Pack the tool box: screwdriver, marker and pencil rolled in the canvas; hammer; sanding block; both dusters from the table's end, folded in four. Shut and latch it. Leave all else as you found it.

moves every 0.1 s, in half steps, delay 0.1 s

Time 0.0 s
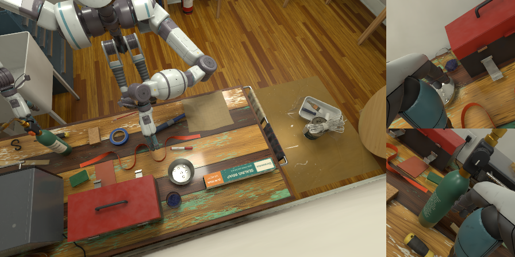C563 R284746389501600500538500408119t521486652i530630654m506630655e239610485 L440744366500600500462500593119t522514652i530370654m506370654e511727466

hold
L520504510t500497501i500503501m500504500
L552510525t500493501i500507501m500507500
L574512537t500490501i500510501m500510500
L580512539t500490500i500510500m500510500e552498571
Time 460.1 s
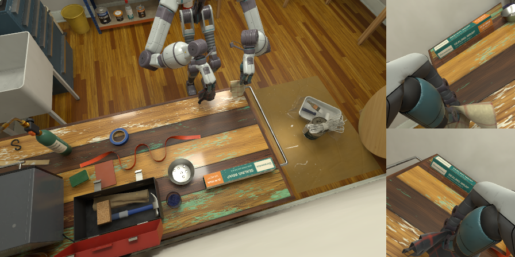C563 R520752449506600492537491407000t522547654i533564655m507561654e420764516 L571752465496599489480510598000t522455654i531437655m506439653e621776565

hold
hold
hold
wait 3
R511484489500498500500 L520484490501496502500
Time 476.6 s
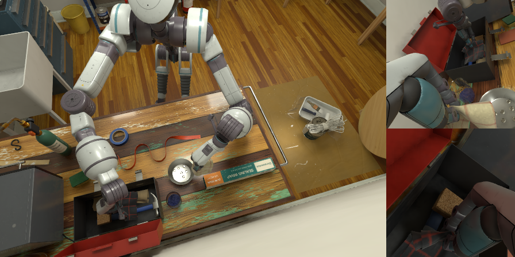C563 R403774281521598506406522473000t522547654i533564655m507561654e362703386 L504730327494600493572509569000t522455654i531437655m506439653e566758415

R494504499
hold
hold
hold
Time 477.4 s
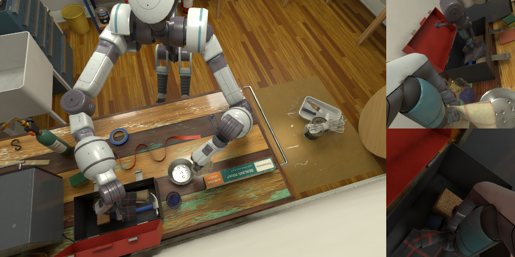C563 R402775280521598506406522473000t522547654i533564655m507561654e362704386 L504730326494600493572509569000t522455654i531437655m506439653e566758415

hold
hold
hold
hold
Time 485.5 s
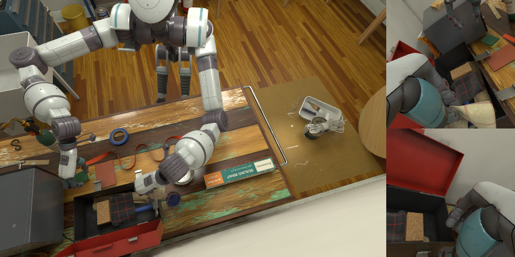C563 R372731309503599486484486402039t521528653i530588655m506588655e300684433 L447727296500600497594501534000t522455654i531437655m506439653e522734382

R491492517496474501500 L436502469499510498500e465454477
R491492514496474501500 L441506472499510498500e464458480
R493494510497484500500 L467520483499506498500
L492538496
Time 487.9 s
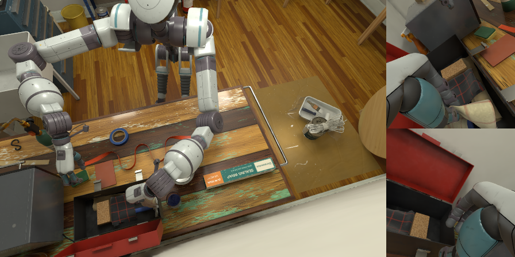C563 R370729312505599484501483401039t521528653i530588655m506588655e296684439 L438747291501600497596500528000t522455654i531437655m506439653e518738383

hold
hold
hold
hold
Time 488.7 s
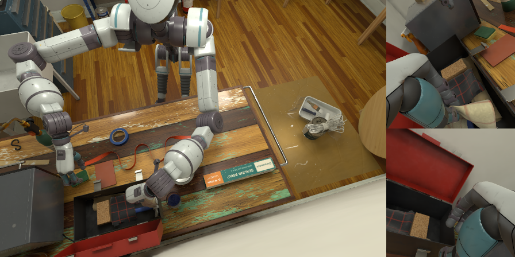C563 R370729312505599484501483401039t521528653i530588655m506588655e296684439 L438747291501600497596500528000t522455654i531437655m506439653e518738383

L499514498
L499526498499500498500
L499534498498500497500
L496530498498500497500
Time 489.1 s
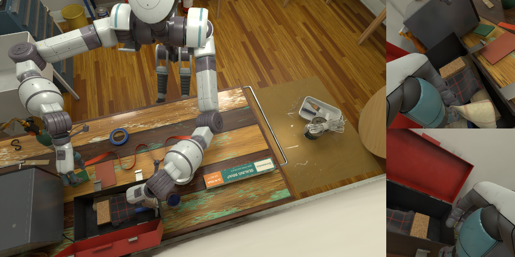C563 R370729312505599484501483401039t521528653i530588655m506588655e296684439 L437752290502600496596499528000t522455654i531437655m506439653e518740384

L489528496499500496500
L484524495501500492500
L481522495501500489500
L481522495500500490500
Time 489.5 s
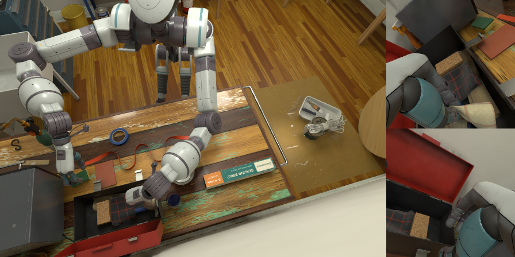C563 R370729312505599484501483401039t521528653i530588655m506588655e296684439 L435757290508600496596494528000t522455654i531437655m506439653e514739383

L481522495501500492500
L482522496501500492500
L482522496501500492500
L481524495500500490500
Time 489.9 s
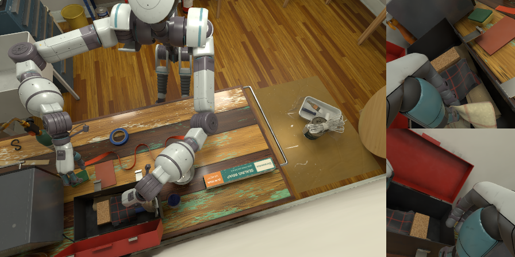C563 R371729312505599484501483401039t521528653i530588655m506588655e296684439 L431762289514599497595487528000t522455654i531437655m506439653e509737382

L480520493501498489500
L475520494501498489500
L474520492501500489500
L474520492503500488500
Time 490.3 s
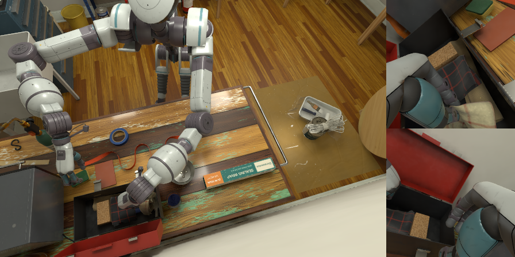C563 R370729312505599484501483401039t521528653i530588655m506588655e296684439 L426767287523597499594479528000t522455654i531437655m506439653e502734381

L474518492502500486500
L474518495500500487500
L475520494500498487500
L475518494501498489500
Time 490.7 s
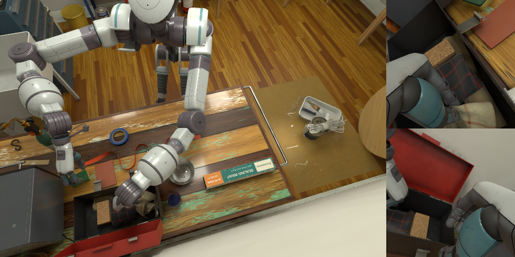C563 R370729312505599484501483401039t521528653i530588655m506588655e296684439 L421771286532595501591469528000t522455654i531437655m506439653e492728379

L475516494502500486500
L478510494501500484500e453456491
L478506494501498484500e452450494
L484506495502498486500e449454499
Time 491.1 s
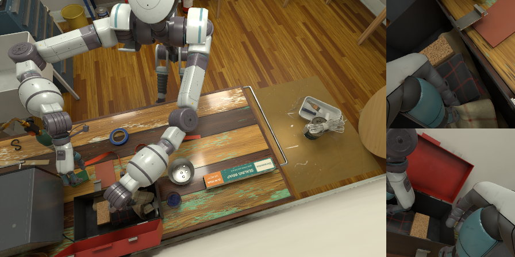C563 R370729312505599484501483401039t521528653i530588655m506588655e296684439 L417774284543590503586458529000t522455654i531437655m506440653e481719378

L490502497501500492500
hold
hold
hold
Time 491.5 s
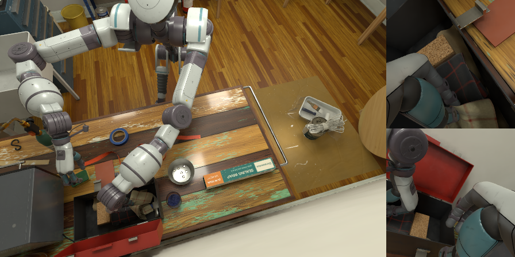C563 R370729312505599484501483401039t521528653i530588655m506588655e296684439 L416774284546589503585455529000t522455654i531437655m506440653e477716378

hold
hold
hold
hold
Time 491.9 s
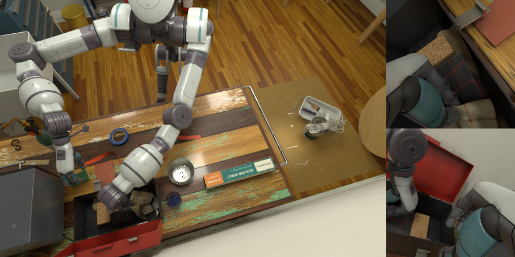C563 R370729312505599484501483401039t521528653i530588655m506588655e296684439 L416774284546589503585455529000t522455654i531437655m506440653e477716378

L500500500
L497500500
L492496499
L490492497t503471488i497520491m500505497
L494492499t501484493i498507496m500497499e498484497
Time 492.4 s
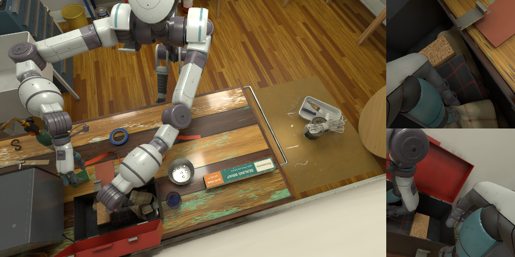C563 R370729312505599484501483401039t521528653i530588655m506588655e296684439 L414773284546589503585455529000t522455654i531437655m506440653e475715379

L500494500t500500498i498492499m500487501e506488495
Lt500508500i499488500m500484502e505494496
L496496498t500501501i499496499m500495502
L488494497498500504500t500502501i500497500m500498501
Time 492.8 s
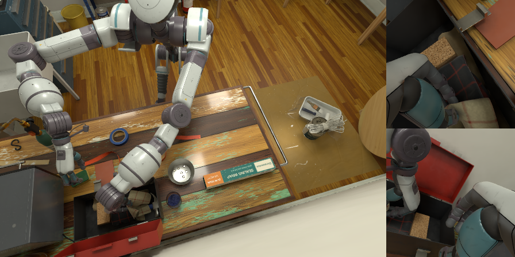C563 R371729312505599484501483401039t521528653i530588655m506588655e296684439 L414772284546589503585455529011t521458653i530427655m506426654e475712378

L482492496496500508500t500503500i500496500m500497500
L484492495497500510500t500507500i500493500m500494500e509494496
L486482495497500512500t500502500i500498500m500499500e527494492
L497464502493500518500t500503500i500497500m500498500e572508485
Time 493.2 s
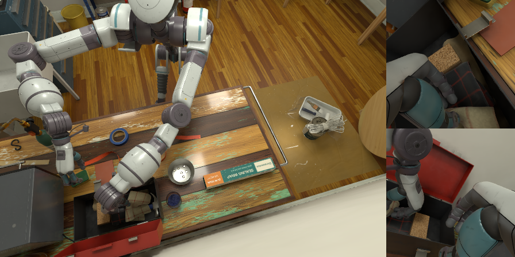C563 R370729312505599483501483401039t521528653i530588655m506588655e296684439 L410770283540592501588462530018t521461653i530423654m506422655e478712377

L506456508493500523500t500505500i500495500m500495500e597522486
L510450510492498526500t500506500i500494500m500494500e594524491
L517452515494496525500t500502500i500499500m500499500
L534452522496494521500t500503500i500498500m500497500
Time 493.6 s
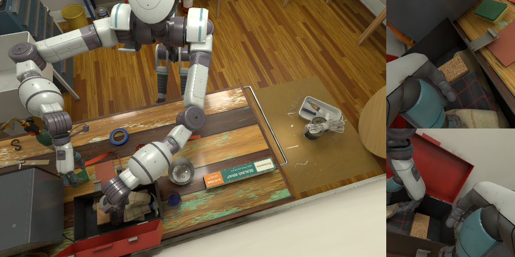C563 R371729312505599483501483401039t521528653i530588655m506588655e296684439 L411759285523597495592479532028t521466653i530418654m506418655e498717375

L548456526498492517500t500506500i500495500m500494500
L555458526499492516500i500494500
L555458526499492516500
L555458526500492513500i500498500
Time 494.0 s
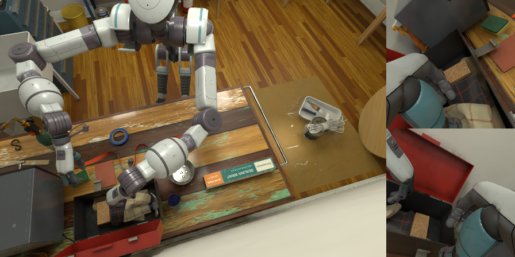C563 R371729312505599483501483401039t521528653i530588655m506588655e296684439 L421750290512599494592491538038t521471653i530413654m506412655e517723377

L552456525500492513500
L552456525498492514500
L543466523499494511500
L523484510
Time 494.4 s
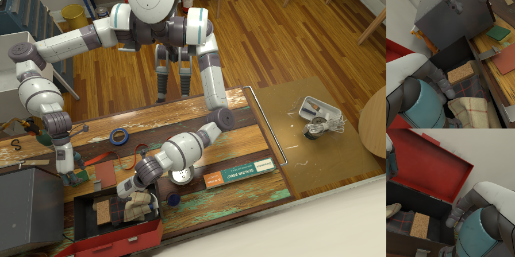C563 R371729312505599483501483401039t521528653i530588655m506588655e296684439 L432741296503600492590501543039t521472653i530412654m506412655e532726381

hold
L497502500503500500500
hold
L500500500500500500500
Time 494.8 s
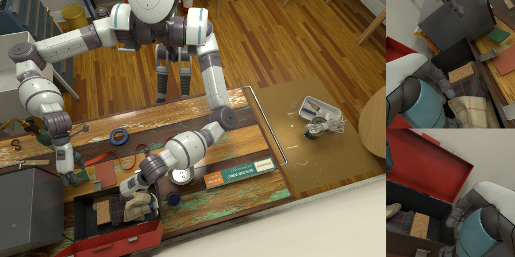C563 R370729312505599484501483401039t521528653i530588655m506588655e296684439 L432741296502600494590501543039t521472653i530412654m506412655e533727381

R506500495500506500500 L516496508500496500500e521496504
R516506485502518499500 L542492526500488500500
R527510479504526499500 L568490539498484501500
R532510476506530498500 L575490546500482503500
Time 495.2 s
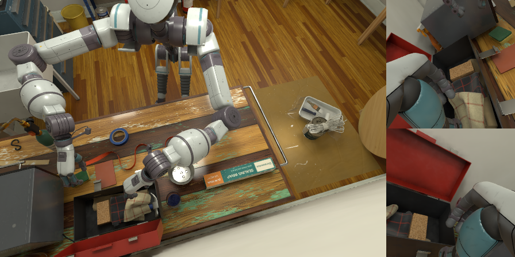C563 R373731310504599485490485402039t521528653i530588655m506588655e299684434 L440739301502600493587502550039t521472653i530412654m506412655e542728384

R531510474506532498500e539492445 L577490544501482502500
R528512474504532499500 L572488545501482502500
R526510475504530499500 L570488545501482502500
R529512475504530499500 L572490545500482500500
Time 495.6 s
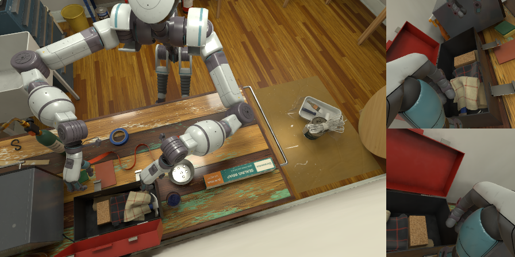C563 R379733304503599488467490406039t521528653i530588655m506588655e308684423 L456737311501600493579504561039t521472653i530412654m506412655e559730392

R529510475504530499500 L574490544500482500500
R529510475504530499500 L574488544501482502500
R529510475506530498500e551492451 L572490545503482500500
R526512475506530498500 L572494545503480500500
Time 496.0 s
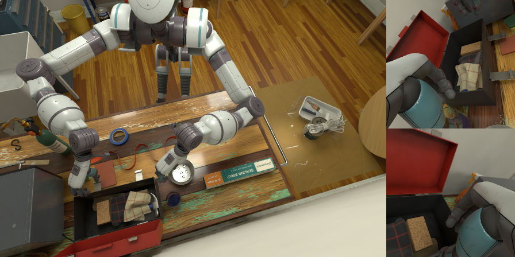C563 R385736299503600492446494416039t521528653i530588655m506588655e318684411 L473734320502600493569504572039t521472653i530412654m506412655e574731402

R527510477504530499500 L574500544501478502500
R531514478503530500500 L577502544501478502500e569490558
R533512477501530502500 L575500546500478500500
R531512478504530502500 L575498546500476500500
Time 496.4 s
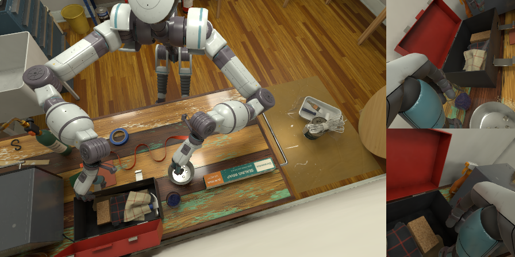C563 R392738294502600494428497430039t521528653i530588655m506588655e330684401 L489735330502600493556505582039t521472653i530412654m506412655e589729415

R531512481504528502500e561498461 L575500546501476502500
R531514481503528500500 L575500546501478502500
R533514480501530502500 L561500537501482502500
R533514480503530500500 L532500518
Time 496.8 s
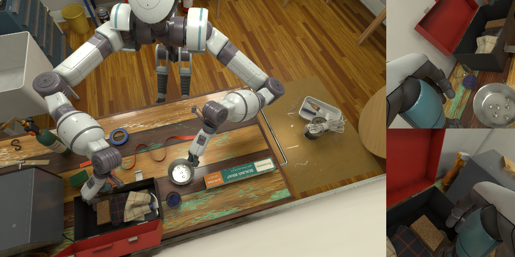C563 R398741290501600496415499448039t521528653i530588655m506588655e344685393 L505734339501600493542506591039t521472653i530412654m506412655e602725429

R531514478503528500500 L508502504502498499500
R529514475503528500500
R530514477501530502500
R533512480501530502500e578504473
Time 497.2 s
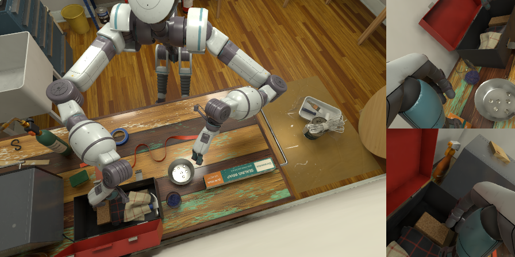C563 R405744285501600498405500469039t521528653i530588655m506588655e360688386 L505735340502600493541505591039t521472653i530412654m506412655e602725430

R534514482503528500500
R533512480503528500500
R525522483501524502500
R516538491
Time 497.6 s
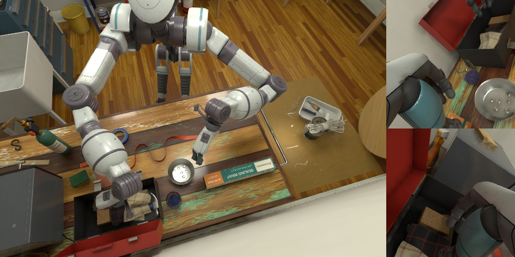C563 R412747281500600500401500489039t521528653i530588655m506588655e377690381 L506735340502600493541505591039t521472653i530412654m506412655e602725430

R506554498
R503558500
R502556499e507524500
R506556498 L500500500
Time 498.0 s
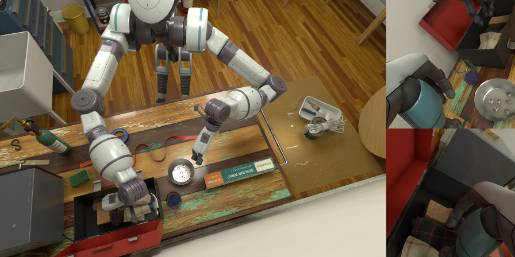C563 R412759281500600500401500490039t521528653i530588655m506588655e379696381 L505734340502600493541505591039t521472653i530412654m506412655e602725430

R504546499
R502524499
hold
hold
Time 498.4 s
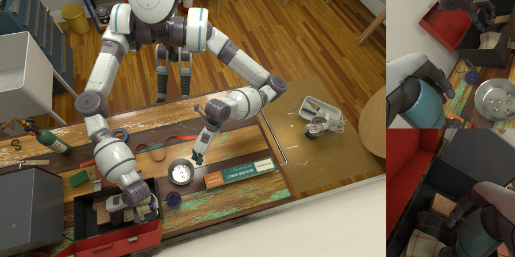C563 R413766280500600500401500489039t521528653i530588655m506588655e381699381 L506735340502600493541505591039t521472653i530412654m506412655e602725430

hold
R501512502t500501500i500498500m500499500
R501524504
R501530504i500499500
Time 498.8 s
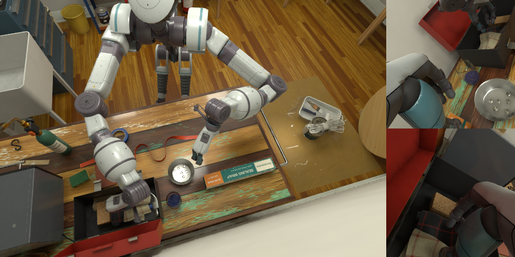C563 R414768281500600500401500489038t521529653i530587655m506587655e380701381 L506735340502600493541505591039t521472653i530412654m506412655e602725430

R500526503
R500526503
R500528503
R501528502
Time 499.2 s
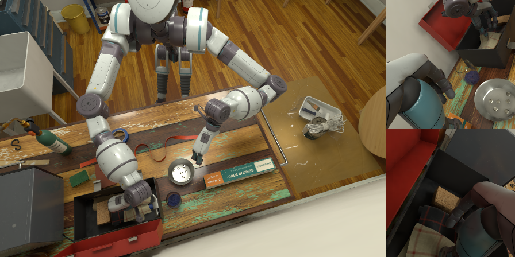C563 R413774282500600500401500490037t521529653i530587655m506587655e381704382 L506734340502600493541505591039t521472653i530412654m506412655e602725430

R502526503
Re502500499
hold
R500498500
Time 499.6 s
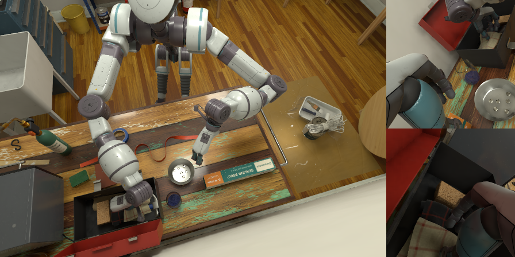C563 R414777282500600500401500490037t521529653i530587655m506587655e381705382 L506734340502600493541505591039t521472653i530412654m506412655e602725430

Rt500502500i500497500m500497500
Rt500505500i500494500m500494500
Rt500505500i500494500m500494500
Rt500505500i500494500m500494500
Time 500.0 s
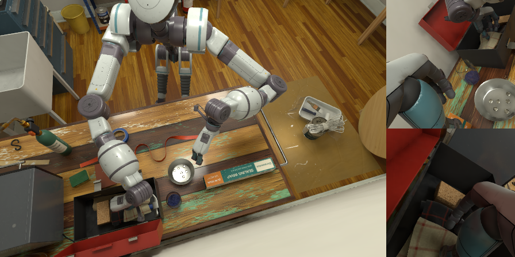C563 R414778282500600500401500490028t521533653i530581655m506582655e381705382 L506735340502600493541505591039t521472653i530412654m506412655e602725430

Rt500504500i500494500m500494500
Rt500504500i500494500m500494500
Rt500504500i500494500m500494500
Rt500505500i500494500m500494500
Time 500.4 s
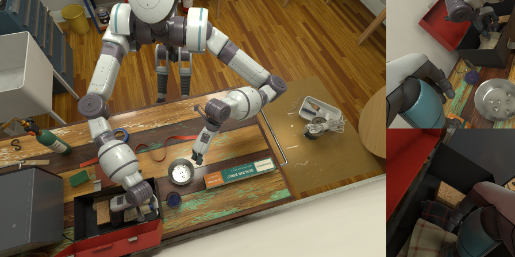C563 R414777282500600500401500490016t522538653i530574655m506574655e381705382 L506734340502600493541505591039t521472653i530412654m506412655e602725430

Rt500505500i500494500m500494500
Rt500505500i500493499m500494499
Rt500505500i500493499m500493499
Rt500505500i500494500m500494500
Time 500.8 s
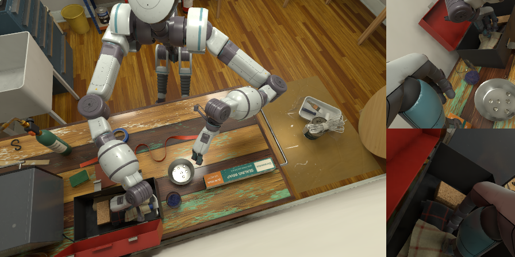C563 R414777282500600500401500490002t522543654i530566655m506566655e381705382 L506734340502600493541505591039t521472653i530412654m506412655e602725430

Rt500506500i500495500m500495500
Rt500507500i500494499m500496500
Rt500504499i500495498m500499499
Rt501513496i499489496m500495498
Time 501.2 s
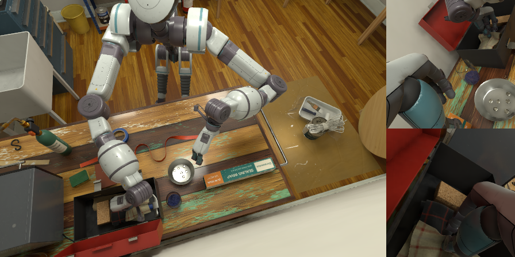C563 R414777282500600500401500490000t521545655i530565656m506563655e381705382 L506734340502600493541505591039t521472653i530412654m506412655e602725430

Rt502522492i499484494m501492496
Rt503529489i499480491m501490495
Ri499480492
Rm501492496
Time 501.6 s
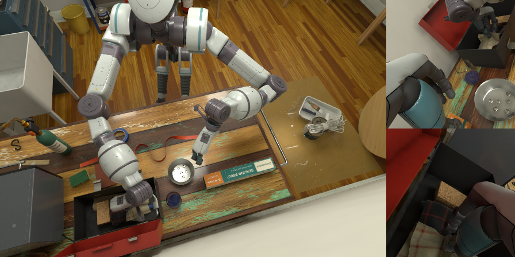C563 R414777282500600500401500490000t522547654i536561655m506561654e381705382 L506734340502600493541505591039t521472653i530412654m506412655e602725430

Ri493484493
Ri492487495
R500498500
R499490498i492487494
